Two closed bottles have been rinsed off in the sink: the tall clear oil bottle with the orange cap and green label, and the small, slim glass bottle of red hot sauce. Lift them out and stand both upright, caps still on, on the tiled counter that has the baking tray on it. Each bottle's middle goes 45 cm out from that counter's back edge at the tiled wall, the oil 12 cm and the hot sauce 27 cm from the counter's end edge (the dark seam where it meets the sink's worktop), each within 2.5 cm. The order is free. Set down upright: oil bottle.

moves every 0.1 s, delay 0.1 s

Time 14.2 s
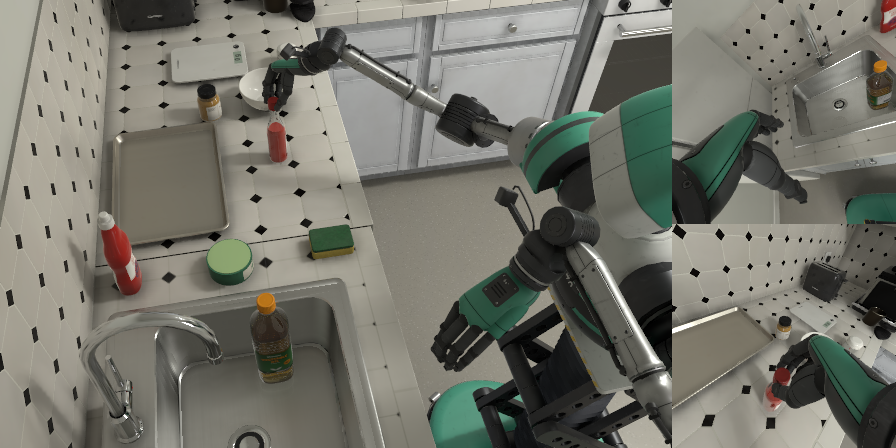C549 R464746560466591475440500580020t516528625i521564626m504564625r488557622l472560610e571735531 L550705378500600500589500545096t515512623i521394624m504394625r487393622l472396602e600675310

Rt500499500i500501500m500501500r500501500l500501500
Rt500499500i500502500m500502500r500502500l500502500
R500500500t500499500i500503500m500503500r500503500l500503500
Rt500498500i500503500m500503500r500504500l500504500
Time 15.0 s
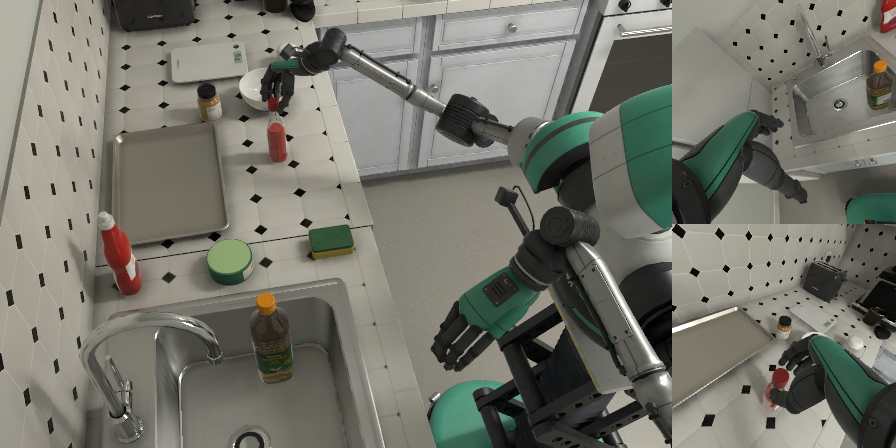C549 R464746560467591475440500580044t515517624i521576625m504577625r488576622l472577610e571735531 L550705378500600500589500545096t515512623i521394624m504394625r487393622l472396602e600675310

hold
hold
hold
Rt500501500
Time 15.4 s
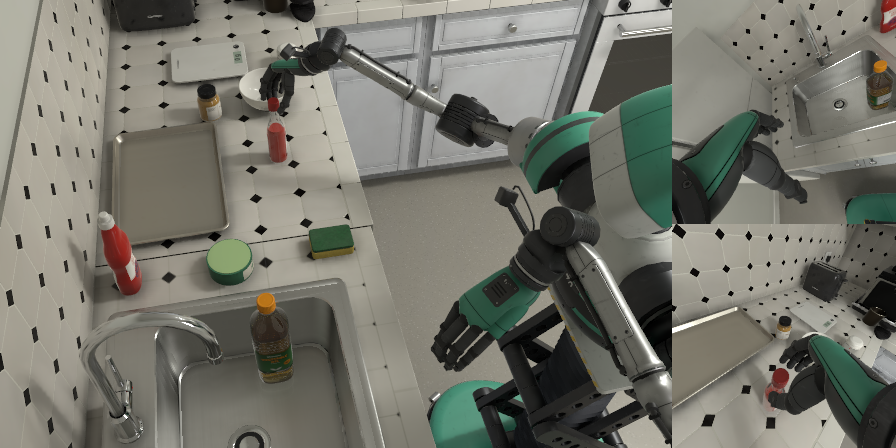C549 R464746560467591475440500580046t515516625i521578625m504577625r488578622l472580609e571735531 L550705378500600500589500545096t515512623i521394624m504394625r487393622l472396602e600675310

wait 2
R502496501t500495500i500505500m500506500r500505500l501505500
R503491502t500489500i500511500m500512500r500511500l501509501
R506483503t500487500i500512500m500512500r500512500l501509500
R508476503t500491500
R509472497500499500500l500503499
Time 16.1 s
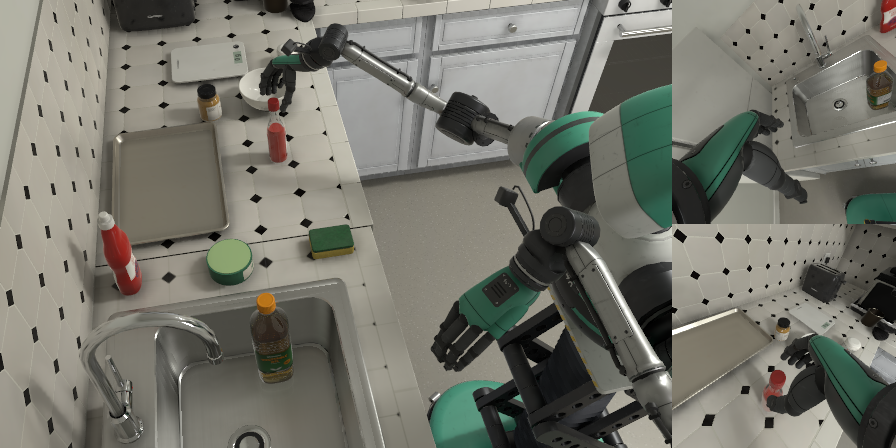C549 R465741561466591475440500580068t515506625i521589625m504588625r488589622l473589609e571733532 L549705378500600500589500545096t515512623i521394624m504394625r487393622l472396602e600675310

R509473488
R507478475501499499500
R505485463501498498500e500499500
R503492452501498498500
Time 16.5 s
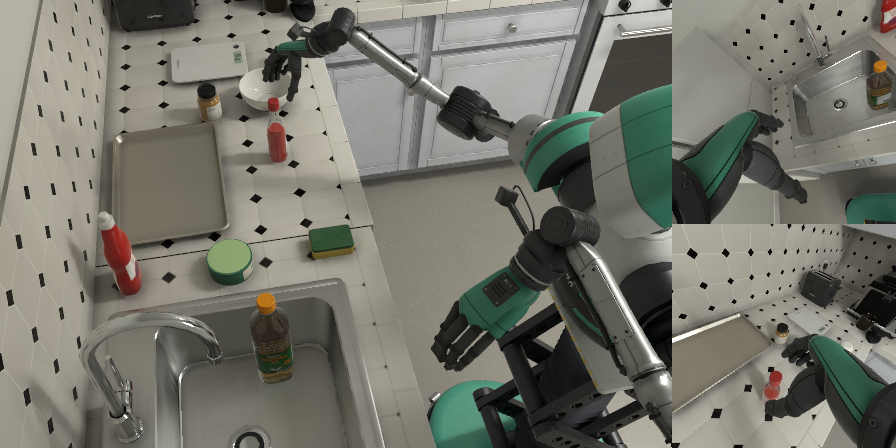C549 R469731554467591475439499579072t515503625i521590625m504590625r488591622l473592608e571732533 L550705378500600500589500545096t515512623i521394624m504394625r487393622l472396602e600675310

R501496446501498498500
R500499442501497497500
R500498442501497498500
R500498442501497498500
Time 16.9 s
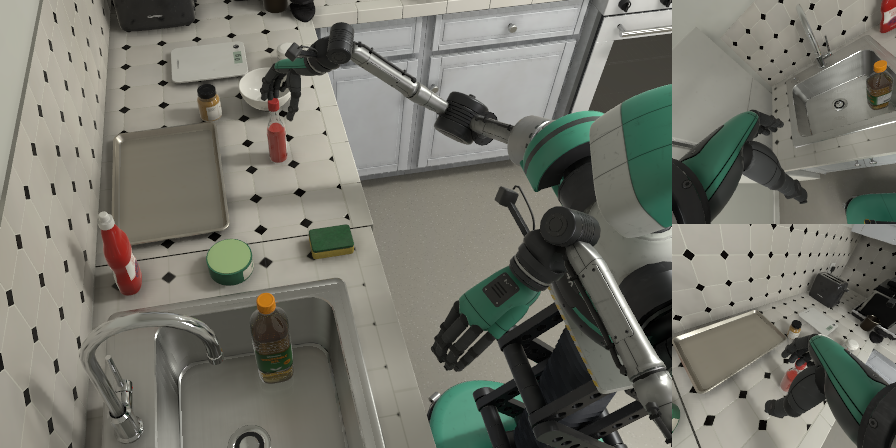C549 R469729531471593476436500577072t515503625i521590625m504590625r488591622l473592608e568735529 L550705378500600500589500545096t515512623i521394624m504394625r487393622l472396602e600675310

R500498442501497498500
R500498442502498498500
R500498443502498498500
R500498443501497498500
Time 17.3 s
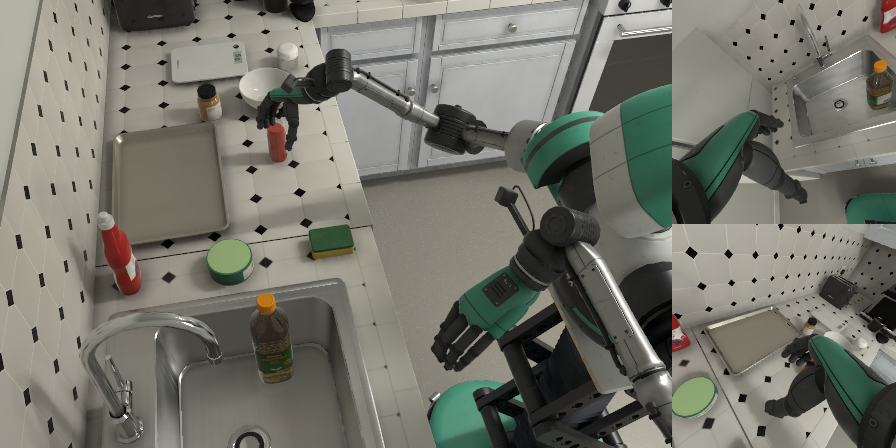C549 R469728506474594478434499575072t515503625i521590625m504590625r488591622l473592608e560736520 L550705378500600500589500545096t515512623i521394624m504394625r487393622l472396602e600675310

R500499442501497498500
R500501443501498498500e481498474
R500504444501498498500
R500509445501498498500
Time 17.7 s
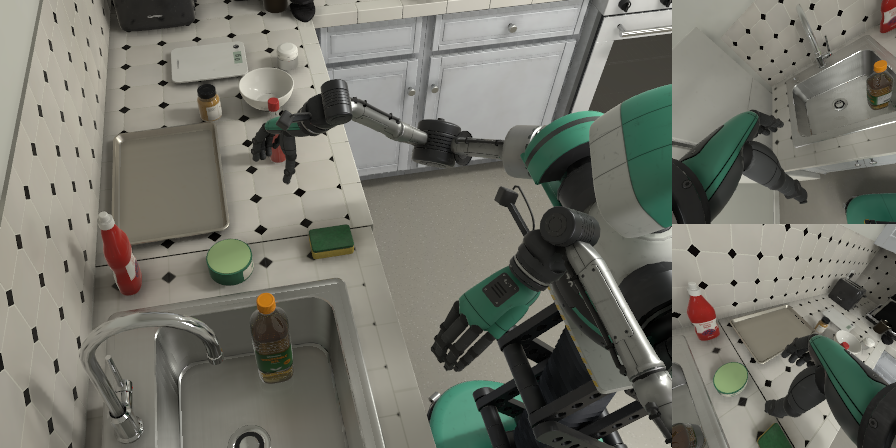C549 R468729482477595479432500573072t515503625i521590625m504590625r488591622l473592608e552736509 L550705378500600500589500545096t515512623i521394624m504394625r487393622l472396602e600675310

R500514446501497498500
R500520448
R500523449501498499500
R501525450502498499500
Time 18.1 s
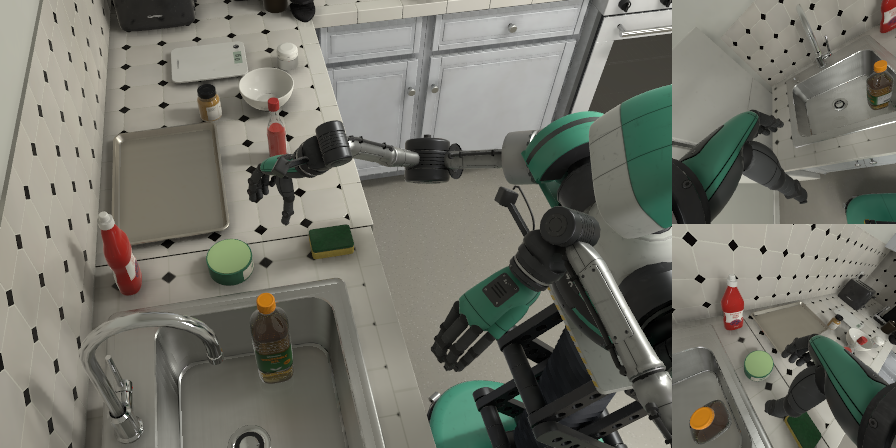C549 R468735459480596479429500571072t515503625i521590625m504590625r488591622l473592608e547739496 L550705378500600500589500545096t515512623i521394624m504394625r487393622l472396602e600675310

R501524452e495505474
R500521459501499499500
R500517468
R500511478
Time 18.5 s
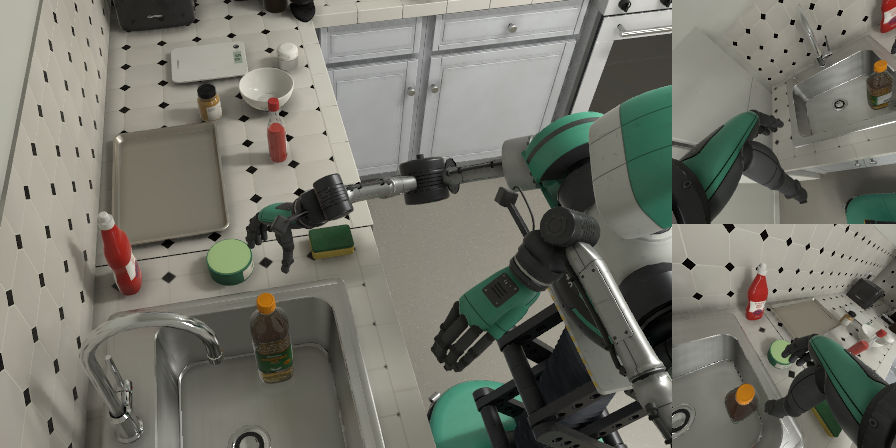C549 R468745440482597481428500569072t515503625i521590625m504590625r488591622l473592608e545741486 L550705378500600500589500545096t515512623i521394624m504394625r487393622l472396602e600675310

R501507486500499500500
R501503494
hold
hold
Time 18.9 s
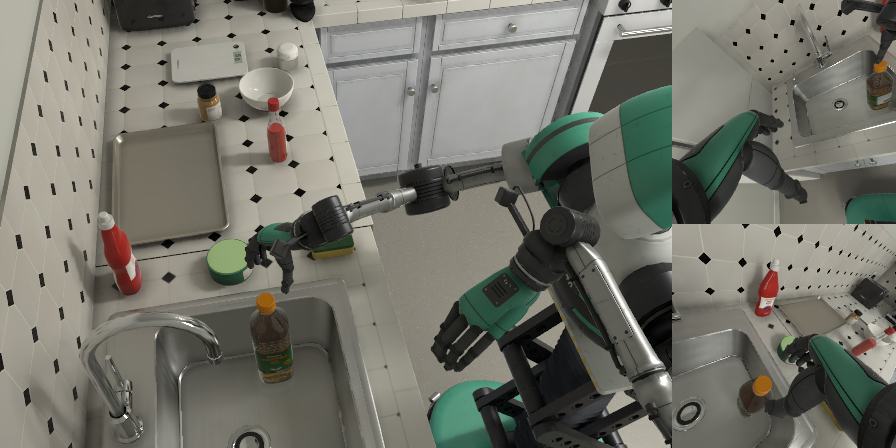C549 R468748435482597481427500569072t515503625i521590625m504590625r488591622l473592608e545741484 L550705378500600500589500545096t515512623i521394624m504394625r487393622l472396602e600675310

hold
R499503500t500504500i500494500m500495500r500495500l500495501
R499506499t500510500r500490500
R498512497i500494500m500495500r500495500l500494501
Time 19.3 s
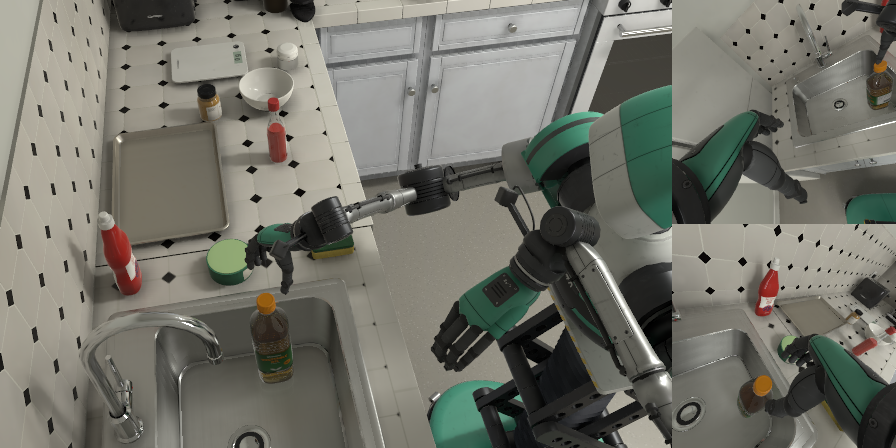C549 R468749435482597481427500569064t515507625i521586625m504586625r488586622l473588609e546742484 L550705378500600500589500545096t515512623i521394624m504394625r487393622l472396602e600675310

R497518496t500503500i500494500m500495500r500495500l500495500
R497525494t500503500m500495500
R497528494t500506499i500496500m500498500r500497500
R496525495t500501500i500499500m500498500
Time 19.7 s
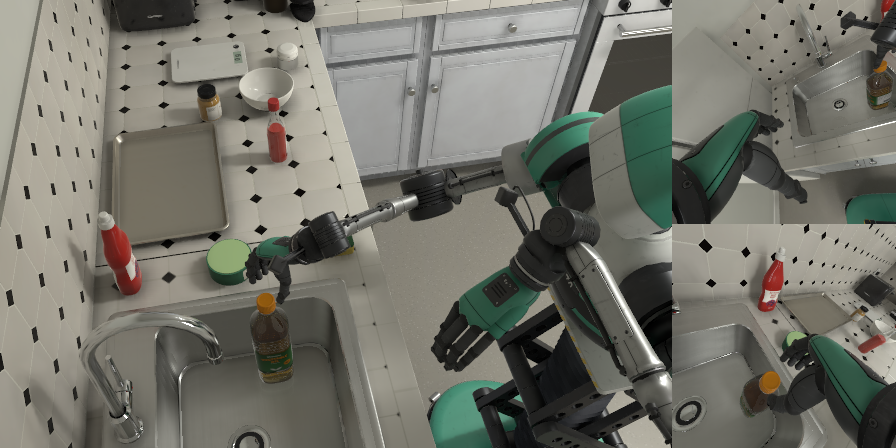C549 R467759433482597481427500569052t515513625i521580625m504581625r488582622l473582609e547745483 L550705378500600500589500545096t515512623i521394624m504394625r487393622l472396602e600675310

R497521495t500504500i500497500m500498500
R498515496t500498500i500501500m500499500
R499509498
R500504500
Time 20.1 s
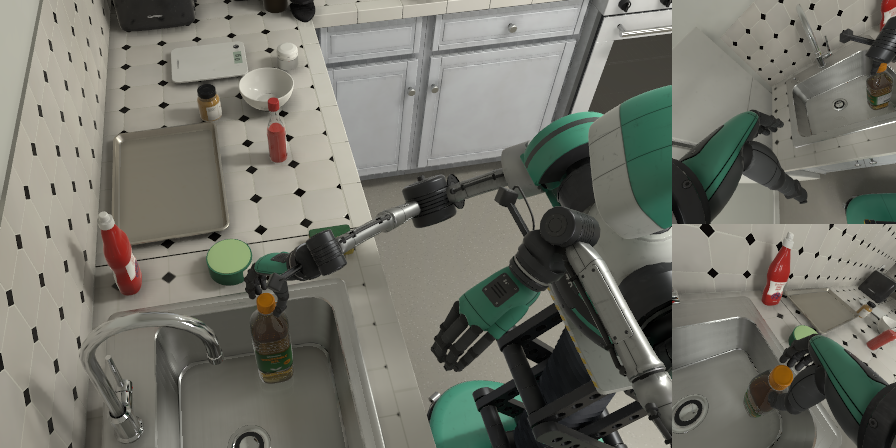C549 R466766431482597481427500569051t515514624i521580625m504580625r488581622l473582609e549748482 L550705378500600500589500545096t515512623i521394624m504394625r487393622l472396602e600675310

hold
hold
R500499500t500503500i500497500m500497500r500497500l500498500
Rt500505500i500495500m500495500r500495500l500496500
Rr500495500l500496500
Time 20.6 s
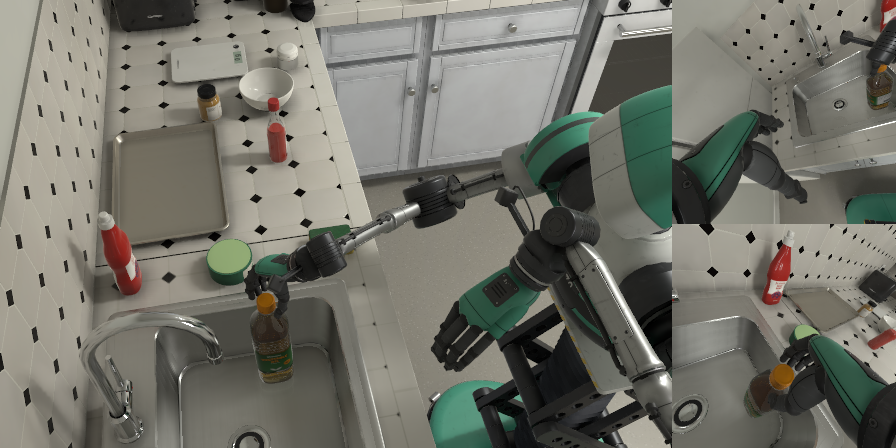C549 R466766432482597481427500569047t515515624i521578625m504578625r488578622l473581609e549748482 L550705378500600500589500545096t515512623i521394624m504394625r487393622l472396602e600675310

Rt500504500i500495500m500495500r500495500l499496500
Rt500504500i500495500m500495500r500494500l499496500
Rt500504500m500495500r500494500l500496500
Rt500504500i500496500m500495500r500494500l500495500
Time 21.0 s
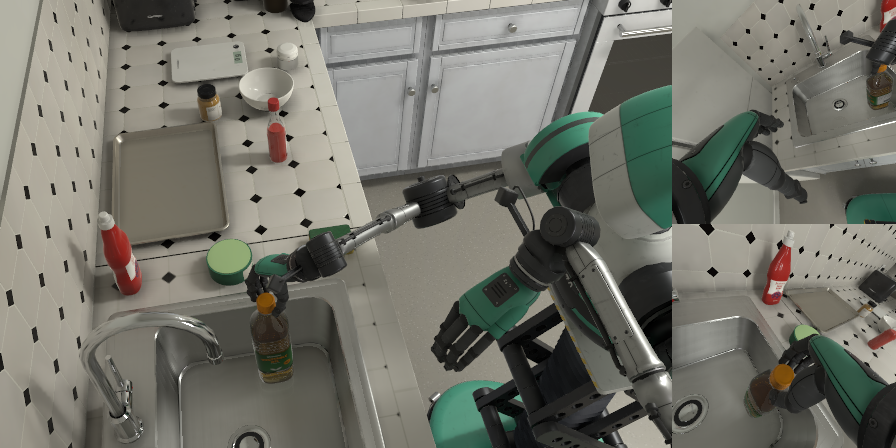C549 R466766432482597481427500569037t515520624i521572625m504572625r488571622l472576609e549748482 L550705378500600500589500545096t515512623i521394624m504394625r487393622l472396602e600675310

Rt500504500i500496500m500495500r500494500l500495500
Rt500504500i500496500m501500500r500494500l500495500
Rt500501500i500498500m500501500r500494500l500495500
Rt500511498i499495499m500496499r500498500l500496500
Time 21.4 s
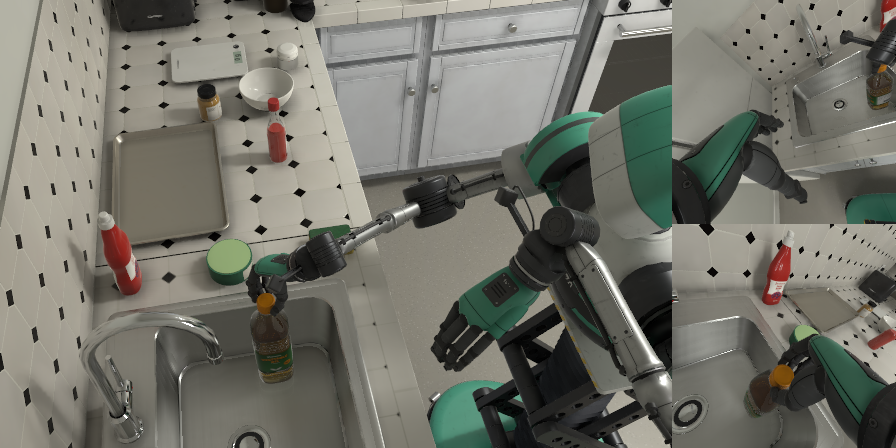C549 R466766432482597481427500569032t516523625i521570626m504571626r488564622l472569609e549748482 L549705378500600500589500545096t515512623i521394624m504394625r487393622l472396602e600675310

Rt501522494i499489497m500492497l500497500
Rt502522494i499488497m500491498
Rt501519494
Rt501520494i500487497m501491498r500499500l500498500
